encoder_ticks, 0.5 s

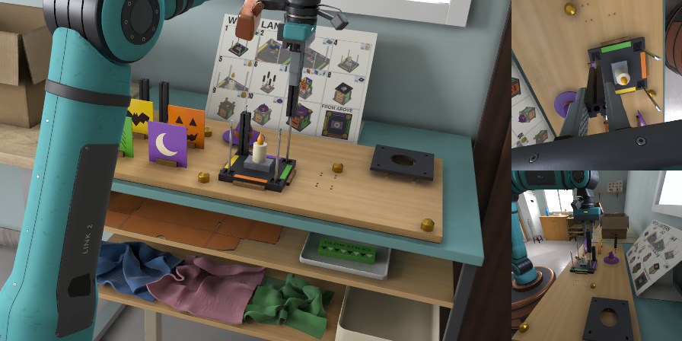R joints 12 12 82 0 86 -106, 768 -151 232, 0 0 -100, -100 -6 0, 19. Camera -422 -457 607, 86 27 -44, 33 -94 7
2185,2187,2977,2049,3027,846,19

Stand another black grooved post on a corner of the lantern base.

2186,2186,2990,2055,3015,844,0
